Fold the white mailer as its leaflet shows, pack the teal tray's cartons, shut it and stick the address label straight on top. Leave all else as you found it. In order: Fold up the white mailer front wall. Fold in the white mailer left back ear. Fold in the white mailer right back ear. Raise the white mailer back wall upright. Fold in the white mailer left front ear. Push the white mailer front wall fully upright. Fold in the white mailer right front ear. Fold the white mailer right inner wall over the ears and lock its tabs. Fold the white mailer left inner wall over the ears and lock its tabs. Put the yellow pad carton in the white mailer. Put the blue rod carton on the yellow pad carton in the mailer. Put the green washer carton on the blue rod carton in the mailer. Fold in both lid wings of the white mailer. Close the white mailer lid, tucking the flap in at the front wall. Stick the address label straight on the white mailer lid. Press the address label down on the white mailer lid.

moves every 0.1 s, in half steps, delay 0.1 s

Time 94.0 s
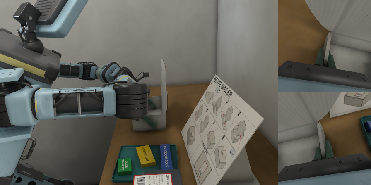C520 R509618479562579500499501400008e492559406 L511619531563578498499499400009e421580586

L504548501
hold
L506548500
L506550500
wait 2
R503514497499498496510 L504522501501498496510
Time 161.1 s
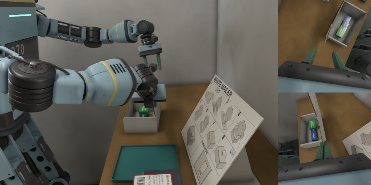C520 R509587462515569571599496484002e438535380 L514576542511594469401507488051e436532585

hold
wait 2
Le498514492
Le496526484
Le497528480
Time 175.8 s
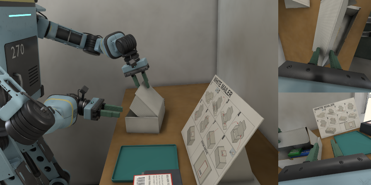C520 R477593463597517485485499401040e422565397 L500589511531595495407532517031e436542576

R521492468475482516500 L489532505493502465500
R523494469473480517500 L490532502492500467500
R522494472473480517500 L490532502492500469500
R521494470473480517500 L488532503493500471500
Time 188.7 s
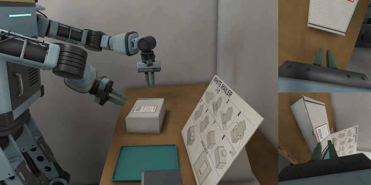C520 R480595496587546481544411490022e444536439 L508596542500600500402500520013e439536576

R447462418500502500504e520480439 L491504440
R447462418e517478444 L489506431
R450464424e520454466 L487504431500500498500e510504473
R467478451e516452492 L487504431
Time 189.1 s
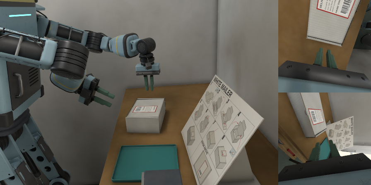C520 R466586477587546481545411490030e448531425 L506597529500600500402500520013e440538571

R489492482 L489504431
L488508429500502500500
L488506429
L488504429
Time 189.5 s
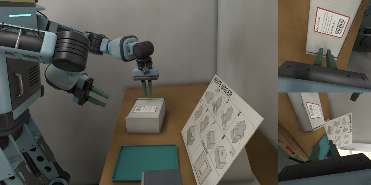C520 R464584473587546481545411490030e451525424 L503598515501600500402501520013e442539563

L486504429500500498500
L488506437
L492512442
L495522464
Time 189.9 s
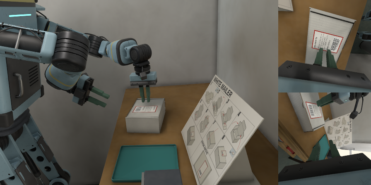C520 R464584473587546481544411490030e451525424 L500600499502600500402502521013e444540554

L498530484500502498500
L499522496
hold
hold
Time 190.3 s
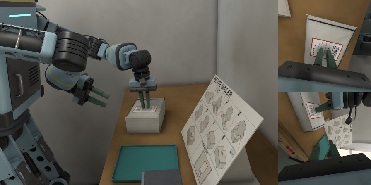C520 R464584473587546481545411490030e451525424 L500604495503600500402503521013e443542549

hold
L500502500
L500504500
L500506500
L500506500
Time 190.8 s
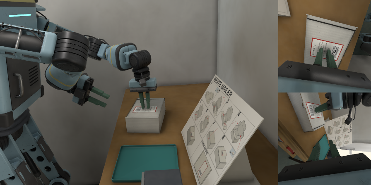C520 R464584473587546481544411490030e451525424 L500605495503600500402503521013e443543549

L500506500
L500506500
L500506500
L500506500
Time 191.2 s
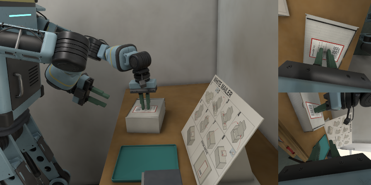C520 R464584473587546481544411490030e451525424 L500606495503600500402503521013e443543549

L500508500
hold
hold
L500498500
L500490502500500500528
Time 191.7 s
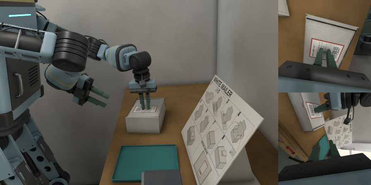C520 R463584473587546481545411490030e450525424 L500606495503600499402503522013e443543548

L500488502
hold
hold
L500502500
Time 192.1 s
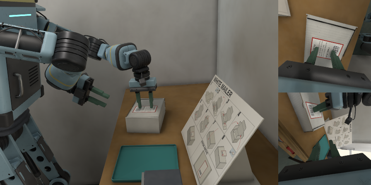C520 R464584473587546481544411490030e451525424 L500604495503600499402503522042e443543549

L500508500
L500514498
L500512500
L500504500
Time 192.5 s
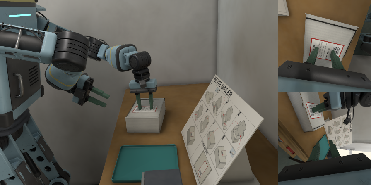C520 R464584473587546481544411490030e451525424 L500606495503600499402503522041e443543549

L500496500
L500490500500500500533
L502488500
hold
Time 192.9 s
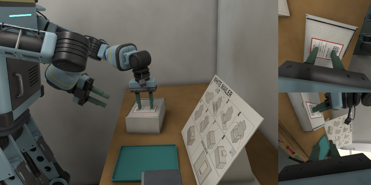C520 R464584473587546481545411490030e451525424 L500605495503600499402503522051e443543549

hold
hold
hold
L500502500
L500508500
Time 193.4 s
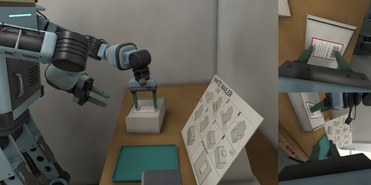C520 R464584473587546481544411490030e451525424 L500604495503600499402503522074e443543549

L500516500
L500512500
hold
hold
R502500500500500500540 L500480500
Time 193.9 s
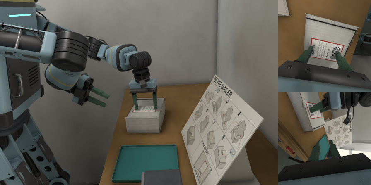C520 R463584473587546481544411490030e450525424 L500606495503600499402503522074e443543549

R502500500500500500540 L499454502502500500506
R500498500500500498540 L495436514
R498500500500500500540 L485438531500500500515
R498502500500500500540 L478438551
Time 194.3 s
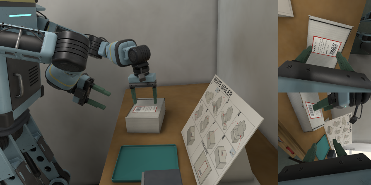C520 R464584473587545481544411490061e451525424 L499598496503600500402503522080e444541552

R500500500500500500535 L473436565500500500516
L468438572
L469442567
L481466540
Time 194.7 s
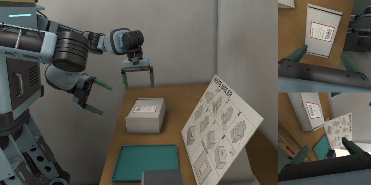C520 R464584473587545481544411490110e451525424 L494584510504600500402504522110e442538568

L495490512
L500500500
hold
L500500500
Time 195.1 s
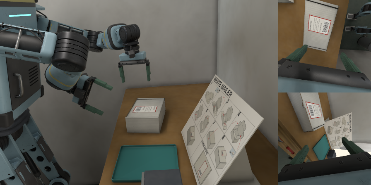C520 R464584473587545481544411490110e450525424 L491579515503600500402503522110e440537573

R500500502
hold
hold
hold
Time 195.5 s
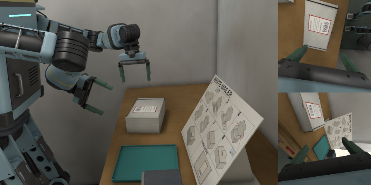C520 R464584473587545481544411490110e451525424 L491579515503600500402503522110e440537573

hold
hold
hold
hold
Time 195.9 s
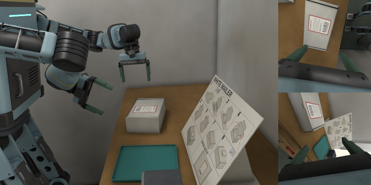C520 R464584473587545481544411490110e451525424 L491579515503600500402503522110e440537573

hold
hold
hold
hold
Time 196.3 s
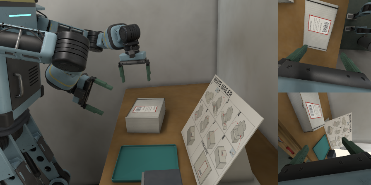C520 R464584473587545481544411490110e451525424 L491579515503600500402503522110e440537573

done
